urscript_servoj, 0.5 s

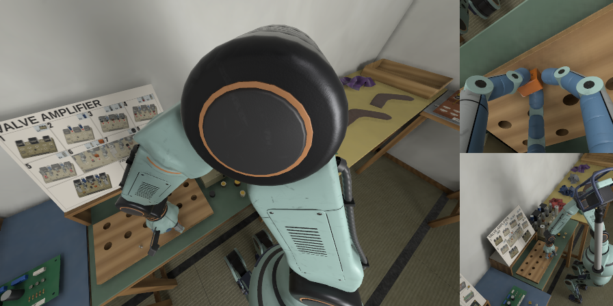R joints -42 15 122 -13 36 20, 278 262 48, 0 -1 -100, 85 52 0, 17, tips 0 -16 147, 13 8 147, -16 9 147. Torso joints 184. Base. Camera 43 170 629, 55 -34 -77, -52 -85 0
servoj([-0.7266, 0.2607, 2.1228, -0.2217, 0.6354, 0.3499])
rq_move(224)
set_thumb([0.000, -0.016, 0.147])
set_index([0.013, 0.008, 0.147])
set_middle([-0.016, 0.009, 0.147])
set_torso([0.184])
set_base([0.000, 0.000, 0.0000])

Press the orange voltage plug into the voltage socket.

servoj([-0.7288, 0.2447, 2.1199, -0.2167, 0.6539, 0.3455])
rq_move(232)
set_thumb([0.000, -0.016, 0.146])
set_index([0.008, 0.005, 0.147])
set_middle([-0.016, 0.009, 0.146])
